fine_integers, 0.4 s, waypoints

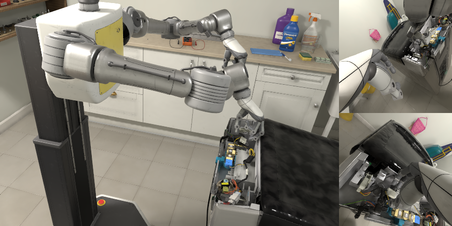R 622 76 83, -18 -14 -97, 97 -20 -15, 40, tips 14 23 134, 26 79 135, 6 79 135, -11 44 72. L 539 328 218, 0 0 -100, -86 51 0, 16, tips 16 -28 122, 17 -73 124, 7 -47 80, -11 -44 71. Base. Camera 522 -879 700, -18 84 -51, 97 23 5
62175,7617,8283,-23957,-19885,3660,3974,1403,2307,13427,2551,7879,13522,630,7923,13546,-1085,4353,7151,53915,32846,21781,15480,-27306,29,1594,1595,-2802,12245,1743,-7345,12354,659,-4687,8020,-1087,-4358,7134,0,0,0

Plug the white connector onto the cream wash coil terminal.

61176,7690,7880,-24681,-21056,2274,4758,1336,1908,13425,2550,8294,13520,655,8276,13546,-1084,4353,7161,53902,32865,21789,15488,-27318,11,1611,1650,-2848,12277,1738,-7310,12364,699,-4694,8037,-1086,-4360,7197,2,-11,-1
